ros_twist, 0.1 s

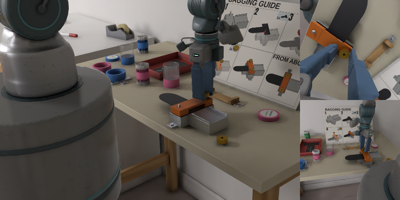R 490 -85 64, 0 0 -100, 98 18 0, 35. Camera -360 -749 514, 63 67 -40, 71 -70 -6

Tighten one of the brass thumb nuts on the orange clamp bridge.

twist: {linear: {x: -0.019, y: 0.030, z: 0.000}, angular: {x: -0.06, y: 0.01, z: 2.21}}
gripper: {position: 0.035}
